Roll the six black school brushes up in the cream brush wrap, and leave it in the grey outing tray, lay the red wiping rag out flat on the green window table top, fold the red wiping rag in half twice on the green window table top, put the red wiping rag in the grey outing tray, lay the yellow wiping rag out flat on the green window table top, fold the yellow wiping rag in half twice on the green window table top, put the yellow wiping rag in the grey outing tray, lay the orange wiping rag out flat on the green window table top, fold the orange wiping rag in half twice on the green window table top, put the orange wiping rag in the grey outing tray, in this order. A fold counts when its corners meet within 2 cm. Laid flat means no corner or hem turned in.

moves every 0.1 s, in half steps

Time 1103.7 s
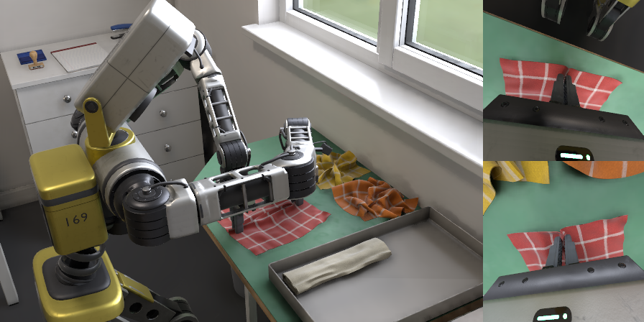C530 R524718571500600500559500420007e518652500 L485718542500600500446500584003e462616591

R501498498 L499494502
R500492500 L500488500500500500495e495490496
R500486500 L500484500
R500482500500500500495 L500484500
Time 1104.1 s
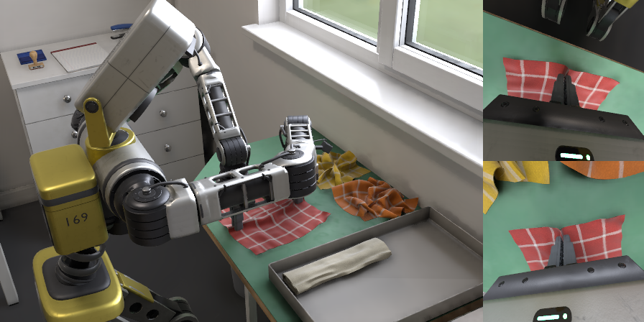C530 R524716571500600500560500420002e518651499 L485716542500600500446500584002e460614591

R500480500 L500482500
R500476500e499478502 L500476500
R500472500e499478502 L500472500
R500468500501500498500 L500468500
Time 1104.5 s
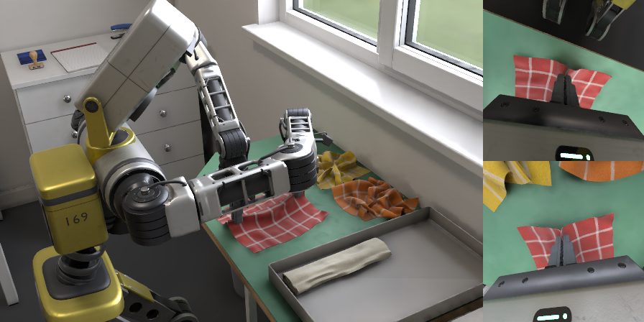C530 R524711571500600500559500420002e518647499 L485710542500600500446500584002e458612593

R500464500 L501464498
R501460498 L501460498
R501456498 L501458498
R501456498501500498500 L501456498
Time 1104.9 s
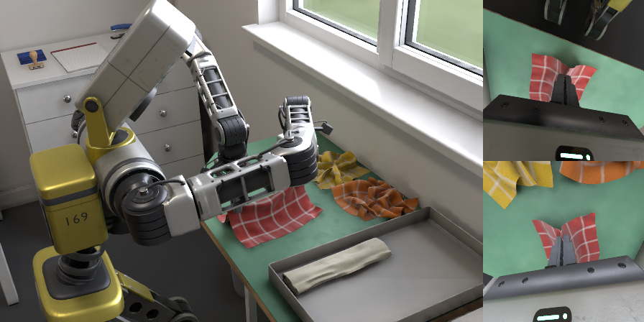C530 R525702570501600501559500420002e518643498 L485701542500600500446500584002e455608595

R501456498 L501456498
R501460496501500498500 L503458499
R503462497 L501462498e485484501
R503466499501500498500 L501466498e486484497
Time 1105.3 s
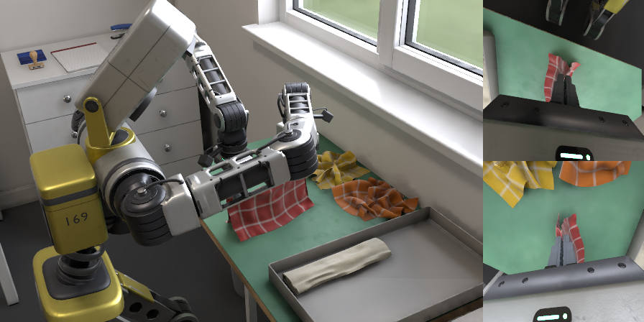C530 R525693570502600501559500420002e518638497 L485693542500600500446500584002e452605596

R501470496 L501470496
R503474492501500498500 L504476495
R506478489 L505478491500502500500
R510480484501502498500 L506480487
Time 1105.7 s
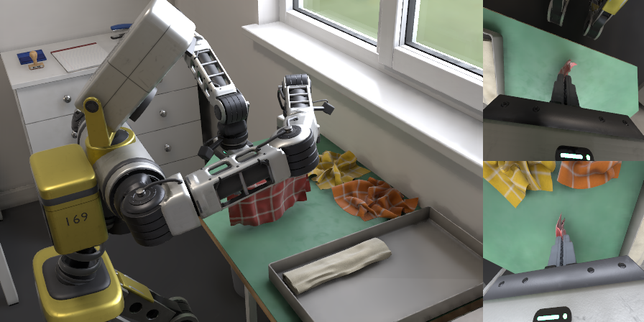C530 R526688568503600502559499419002e518635496 L486687540500600500447500585002e450603596

R512480477501504498500 L508480482500502500500
R516482472501506498500 L510482478500504500500
R517482468503506499500 L512484477500504500500
R517484468503506499500 L512486477500504500500
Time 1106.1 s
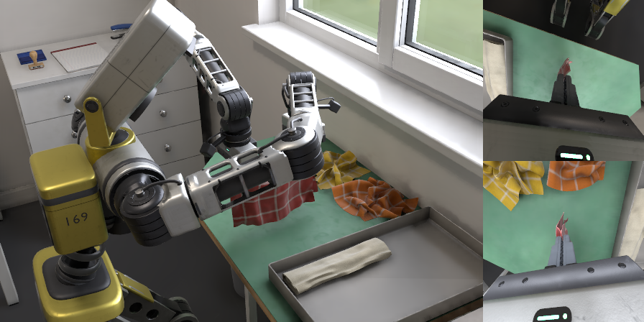C530 R529684562505600503556500417002e520633490 L489683536500600500449500586002e451603593

R517488468501506498500 L511488474
R517492468501506498500 L511492474500504500500
R517496470501506498500 L510494476
R513498473500504500500 L512498479500502500500
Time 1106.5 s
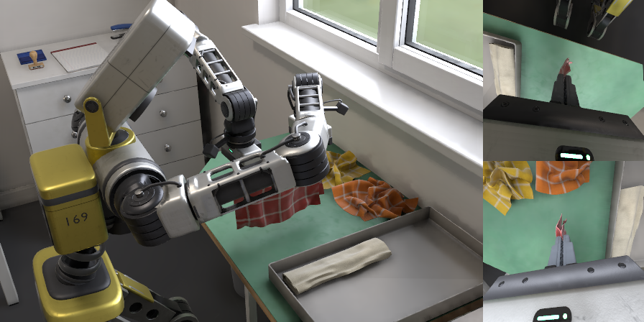C530 R533682555506600503552500415002e521632482 L491682530500600500451500587002e454603589

R513500475500504500500 L510500482500502500500
R513500475500504500500 L508500482500504500500e506500481
R512500477501504498500 L509500480
R510500476501504498500 L508500482500502500500
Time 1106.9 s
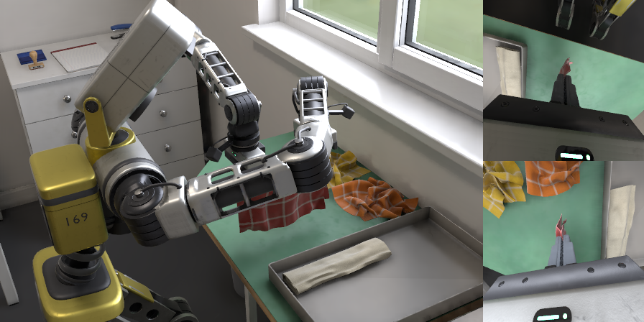C530 R535682550507600504550500413002e522632477 L493682526500600500452500588002e456604585

R512500477500504500500 L510500482
R512500477500504500500 L510500482500502500500
R512500477500504500500 L509500480500504500500
R512500477501504498500 L509500480
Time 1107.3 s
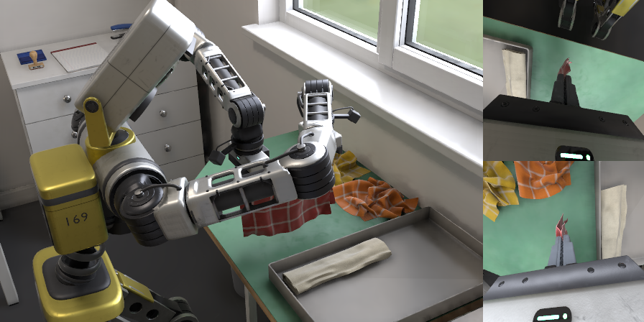C530 R538682545507600504547500412002e523633473 L495682523500600500454500589002e458605581

R512500477501504498500 L510500482498502499500
R512500479500504500500 L508500482498502499500
R509500480500504500500 L508500484
R505500487
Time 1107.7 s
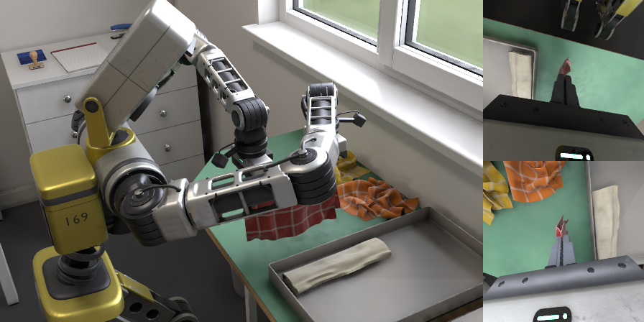C530 R540682541508600504545500411002e523633468 L497682519500600500455500589002e460607578

L501500496
L500500500
hold
hold
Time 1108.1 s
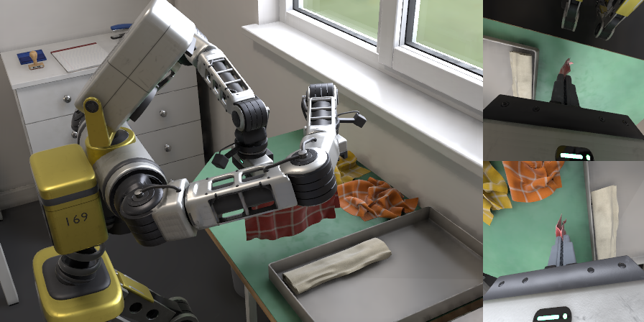C530 R540682540508600504545500411002e523633468 L497682519500600500455500589002e460607578

hold
hold
hold
hold
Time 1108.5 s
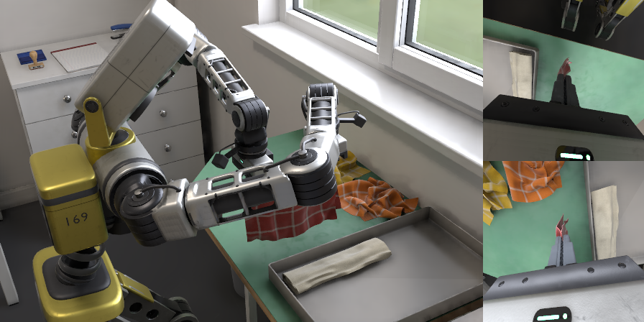C530 R540682540508600504545500411002e523633468 L497682519500600500455500589002e460607578

hold
hold
hold
hold
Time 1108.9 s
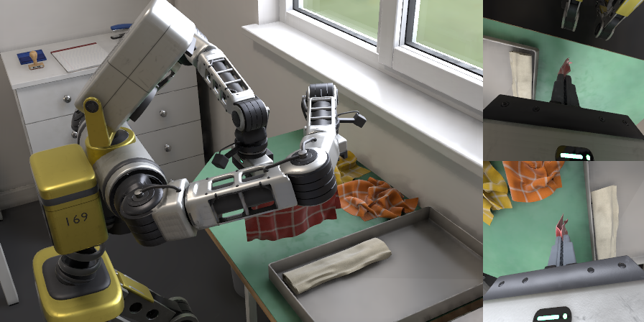C530 R540682540508600504545500411002e523633468 L497682519500600500455500589002e460607578

hold
hold
hold
hold
hold
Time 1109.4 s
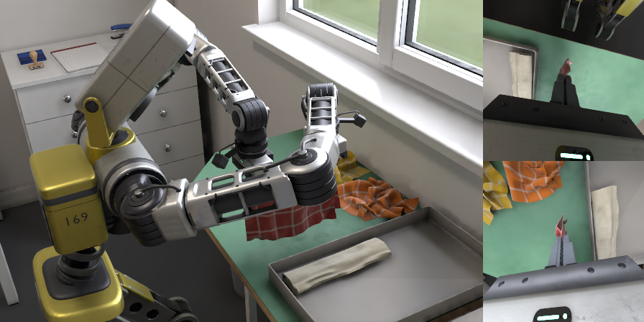C530 R540682540508600504545500411002e523633468 L497682519500600500455500589002e460607578

R502500501496500499500 L500500500497502497500
R502500501491500495500 L500500500491502495500
R502500501486500493500 L500500500486500493500
R500500500482500492500 L498500499482500492500e488496534
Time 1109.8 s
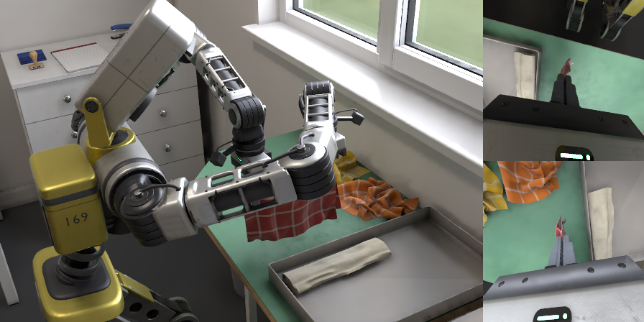C530 R540682541511599496545491411002e522632471 L497682519504600492456509589002e459607581

R502500501480502489500 L498500499480500491500
R502500501479500488500 L498500499478500490500
R500500500477500488500 L498500499476500490500
R500500500477500488500 L500500500477500488500
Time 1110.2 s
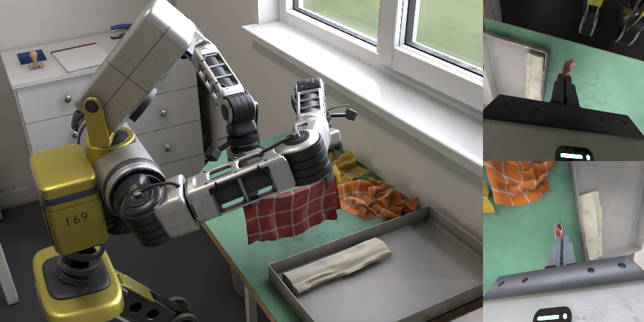C530 R541682541520596481543474414002e521629479 L496682519512596476457527586002e456607590

R502498501478500490500 L500498500479500488500
R502500501482500492500 L498500499482500492500
R499500502484500492500e488486530 L498500499486500493500
R500500500487500494500 L500500500487500494500
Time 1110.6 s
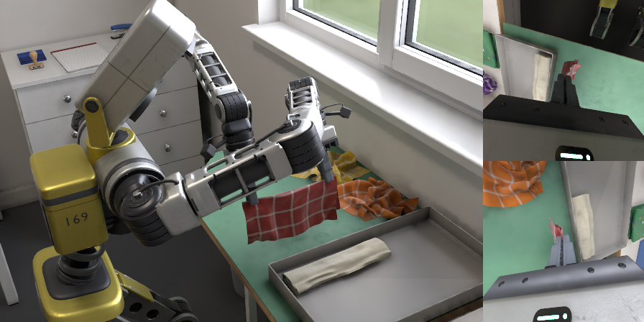C530 R541682541526591468541460418002e519628486 L496682519518592464459540582002e454608598

R502498501493500496500
hold
R500500500
hold
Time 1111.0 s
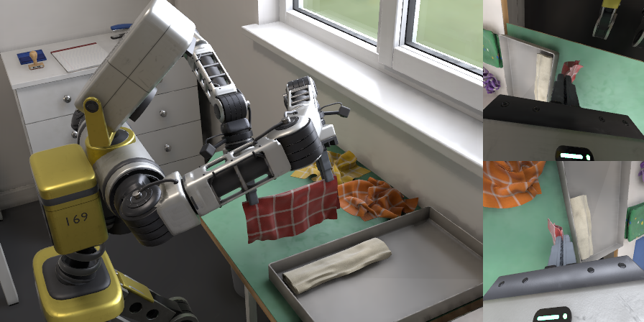C530 R541682541527590466541458419002e518627488 L496682519519591463460542581002e453609599

hold
hold
hold
hold
hold
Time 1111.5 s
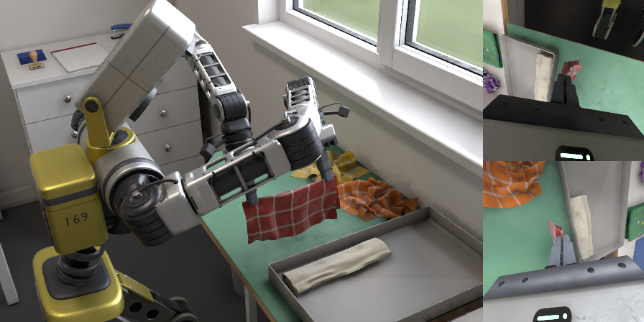C530 R541682541527590466541458419002e518627488 L496682519519591463460542581002e453609599

R500510500 L498508499
R498518499 L500518500
R499524497 L500524500e504502495
R500524500e502504501 L500526500e504502495
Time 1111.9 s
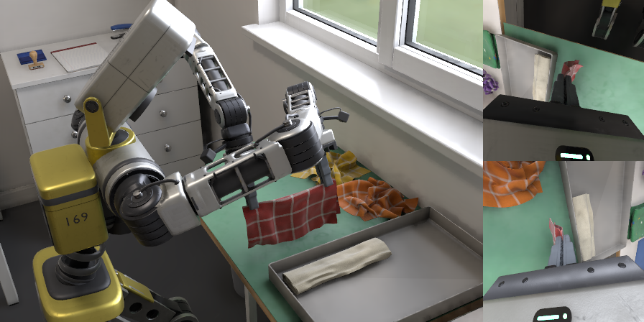C530 R541686541527590466541458419002e519628488 L496686519519591463460542581002e454609599

R496524505 L498524506e503504499
R492524512 L494524511e500506506
R489522520 L491522520e495504515
R487520525 L487518527e490502522
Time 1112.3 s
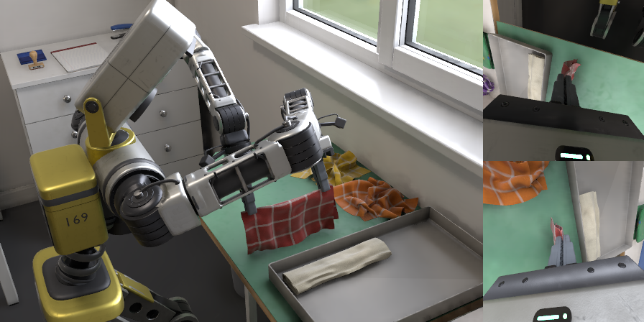C530 R539691544527590466541458419002e518630490 L495690522519591463460542581002e454610600

R483518530 L485518533e487502525
R483518532 L485518533e485504526
R484516535 L485518533e483502526
R484518535 L485518533
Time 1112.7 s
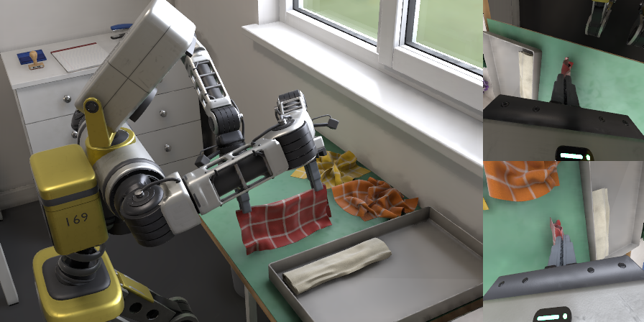C530 R535695551526590466541458419002e516633497 L491694529519591462460542581002e451611605

R485518533 L485518533
R486520529 L483520530
R486522529 L486522529
R487524527 L487524527
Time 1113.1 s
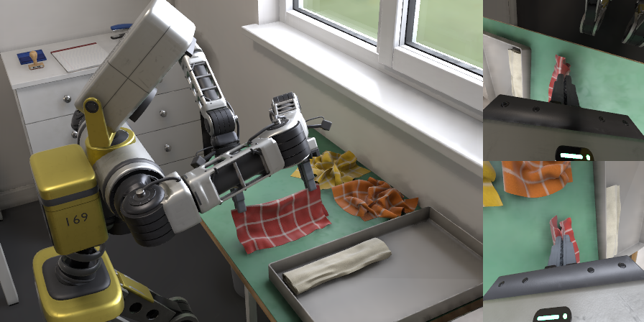C530 R532699557527590466541458419002e514636504 L488699535519591462460542581002e448612610

R487524525 L487524527
R487524525 L487524525
R487524525 L487524525
R487526525 L489524526
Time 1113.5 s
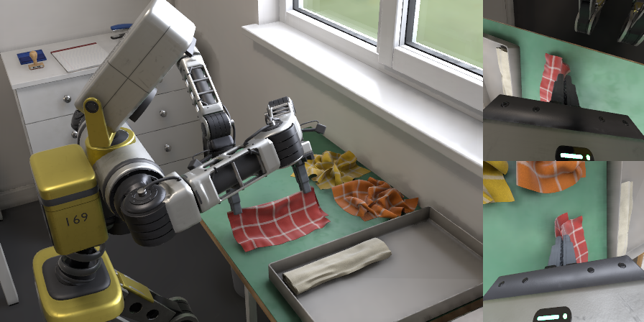C530 R529704562526590466541458419002e511640510 L485704541519591463460542581002e446614613

R487526525 L490524524e492504512
R488526523 L488526523
R490526522 L488526523e493520521
R490526524 L488528523e492534531
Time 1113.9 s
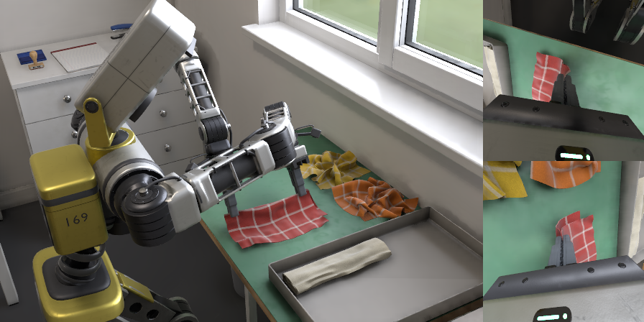C530 R527710567527590466540458419002e508644515 L483709546519591462460542581002e444617617

R488526523 L488526521e490540535
R488524521 L491524520e488540534
R492520518 L492520518e488536528
R493516514 L492518516e488528523
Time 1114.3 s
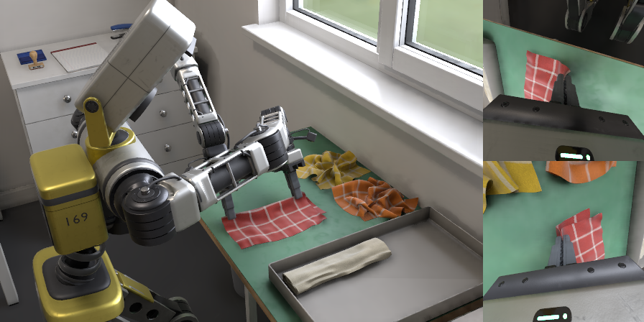C530 R525715572527590466541458419002e504648520 L481714550519591463460542581002e442625623

R494512511 L494512513e490522516
R495508509 L495506509e489516515
R498502506
L499500502
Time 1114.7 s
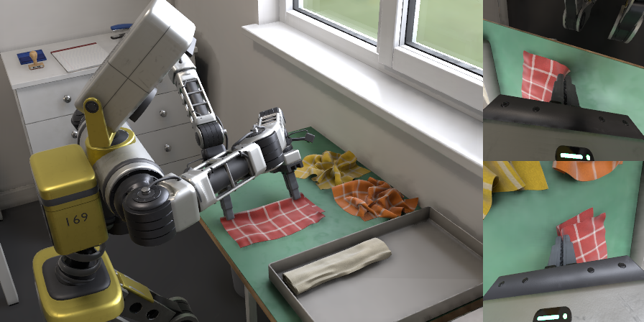C530 R524716573527590466541458419002e502650522 L480716551519591463460542581002e440629626

hold
hold
R499498502500500500511
R499498504500500500516
R498498506
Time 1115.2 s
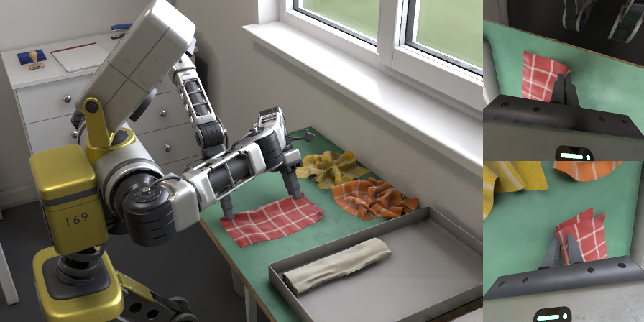C530 R524716574527590466541458419018e502650522 L480716552519591463460542581002e440628626

R496496505
R496486507
R497478509
R497472509
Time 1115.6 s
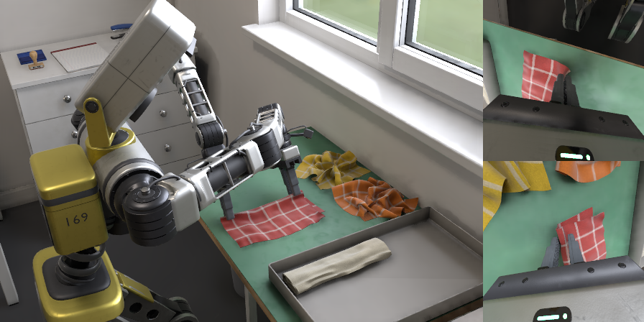C530 R523713575527590466541458419018e500649523 L480715551519591463460542581002e440628626

R496474505500500500503
R500484500503498503500
R506494496508494509500
R511498491513490513500
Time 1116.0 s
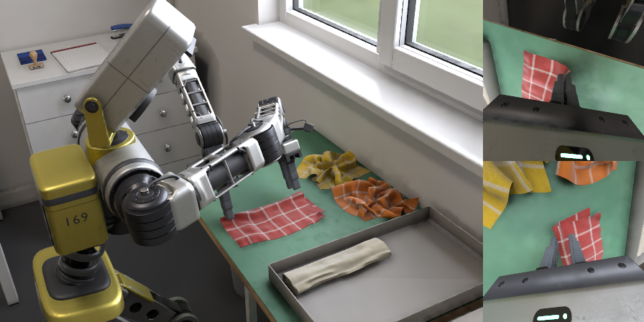C530 R523709575525592469543461419021e502646522 L480715552519591463460542581002e440628626

R514498490514490513504
R514498490516488516500
R514498490517486518500
R515498488519486519500
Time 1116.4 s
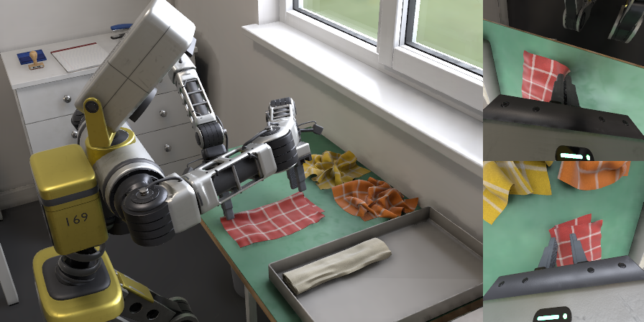C530 R526709573516597482554476420025e510645512 L480715552519591463460542581002e440628626

R515498488519488517503
R515500488518488517500
R512500489514488515500
R510500491513490513500
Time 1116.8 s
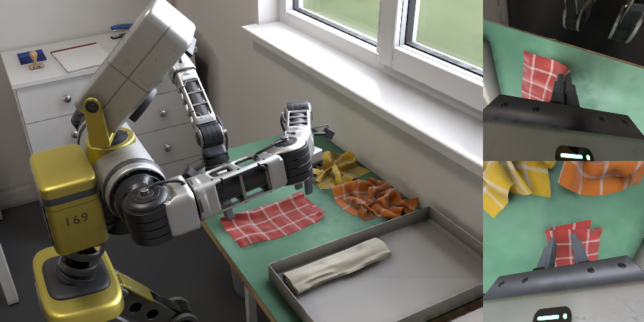C530 R529709571505600495564493423028e516646502 L480715551519591463460542581002e440628626

R509498492509492510500
R506498496506496506500
hold
hold
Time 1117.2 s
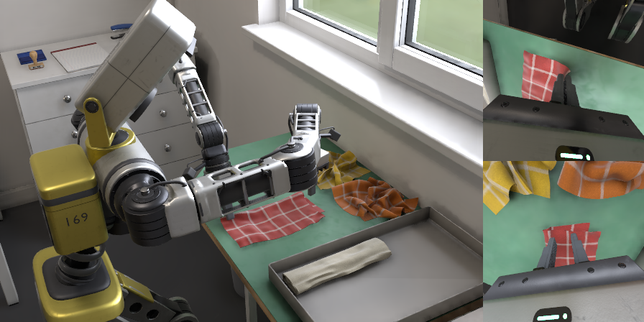C530 R530708570500600501566500425028e518646499 L480715551519591463460542581002e440628626

R503502497500508500504
R504506493500514500506
R508508488500520500500
R511508487500524500500
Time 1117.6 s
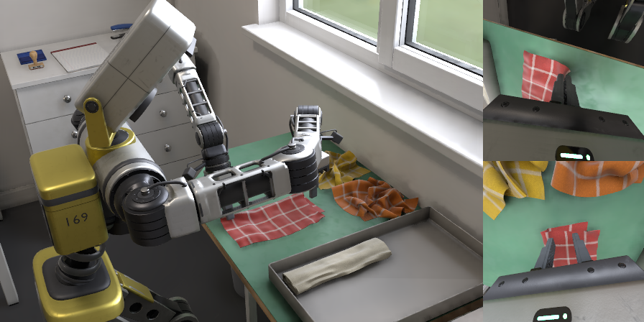C530 R531709569500600501559500419034e519647497 L480715551519591463460542581002e440628626

R511506485500528500500
R512508483500532500504
R513510481500534500500
R513510479499536502500
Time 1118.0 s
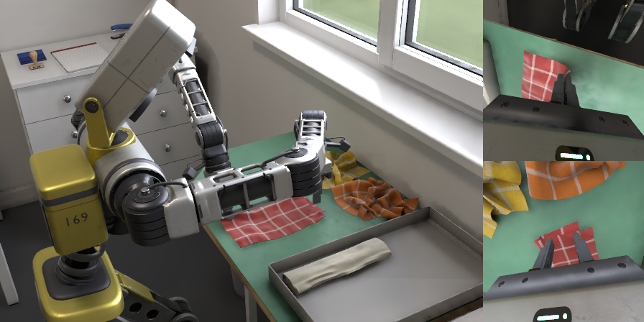C530 R534711565500600501540501408038e520647494 L480715551519591463460542581002e440628626

R513508481499536502500
R515508482500536500504
R515510482498534499500
R515510482498532499500
